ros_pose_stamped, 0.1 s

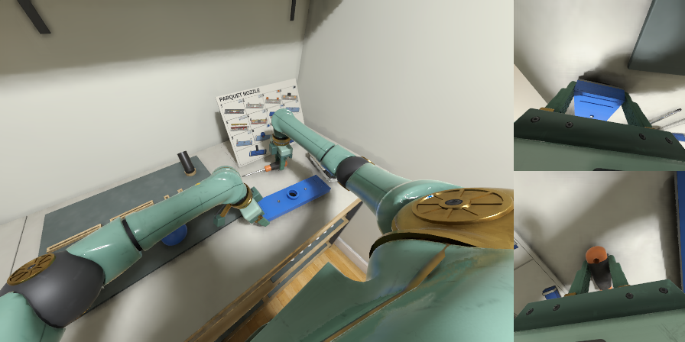R 539 -461 22, -1 -5 -100, -95 31 0, 32. L 400 -241 28, -7 -43 -90, 99 -15 0, 79. Base. Head -37 44. Camera 154 -49 521, 57 -43 -70, -60 -80 0
right_pose: {position: {x: 0.5385, y: -0.4612, z: 0.0224}, orientation: {x: 0.588, y: -0.809, z: 0.015, w: 0.020}}
right_gripper: {position: 0.0318}
left_pose: {position: {x: 0.3996, y: -0.2408, z: 0.0282}, orientation: {x: 0.739, y: 0.636, z: -0.170, w: 0.144}}
left_gripper: {position: 0.0794}
base: {forward: 0.0000, left: 0.0000, turn_left: 0.000}
head: {pan: -0.642, tilt: 0.771}

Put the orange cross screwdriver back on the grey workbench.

right_pose: {position: {x: 0.5391, y: -0.4615, z: 0.0212}, orientation: {x: 0.587, y: -0.809, z: 0.018, w: 0.023}}
right_gripper: {position: 0.0269}
left_pose: {position: {x: 0.3997, y: -0.2413, z: 0.0262}, orientation: {x: 0.739, y: 0.636, z: -0.170, w: 0.143}}
left_gripper: {position: 0.0694}
base: {forward: -0.0002, left: -0.0002, turn_left: 0.000}
